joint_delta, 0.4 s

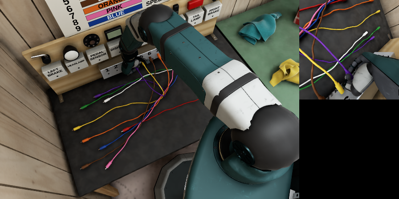R joints 35 87 61 19 -95, 528 -366 61, -17 -61 -77, 50 62 -60, 1, tips 18 35 106, 19 56 108, 7 45 62. Torso joints 935. Base. Camera 188 181 990, 21 -39 -90, -92 -39 -4

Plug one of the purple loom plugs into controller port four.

R500519469512500499t501509496i502491494m500500500 B500500500
